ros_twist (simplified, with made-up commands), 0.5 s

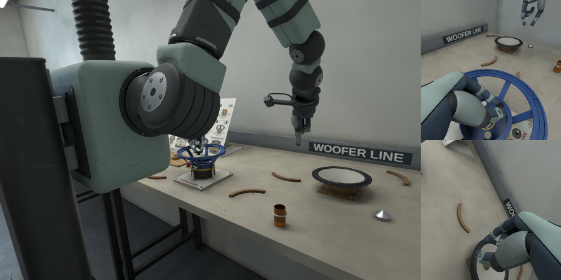R 472 -234 174, 0 0 -100, 91 40 0, 8, tips 13 25 104, 13 53 105, 6 37 62, -8 34 56. L 398 98 116, -46 -58 -67, -84 54 10, 1, tips 13 -29 104, 13 -48 106, 5 -38 53, -9 -36 47. Base. Camera -172 -507 351, 70 67 -23, 68 -73 -7

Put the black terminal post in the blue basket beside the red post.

right_twist: {linear: {x: 0.000, y: 0.000, z: 0.000}, angular: {x: 0.00, y: 0.00, z: 0.00}}
right_gripper: {position: 0.008}
right_thumb: {thumb_x: 0.000, thumb_y: 0.000, thumb_z: 0.000}
right_index: {index_x: 0.000, index_y: 0.000, index_z: 0.000}
right_middle: {middle_x: 0.000, middle_y: 0.000, middle_z: 0.000}
right_ring: {ring_x: 0.000, ring_y: 0.000, ring_z: 0.000}
left_twist: {linear: {x: -0.014, y: -0.003, z: -0.015}, angular: {x: 0.00, y: 0.02, z: -0.03}}
left_gripper: {position: 0.000}
left_thumb: {thumb_x: 0.000, thumb_y: 0.000, thumb_z: 0.000}
left_index: {index_x: 0.000, index_y: 0.000, index_z: 0.000}
left_middle: {middle_x: 0.000, middle_y: 0.000, middle_z: 0.000}
left_ring: {ring_x: 0.000, ring_y: 0.000, ring_z: 0.000}
cmd_vel: {linear: {x: 0.000, y: 0.000}, angular: {z: 0.000}}
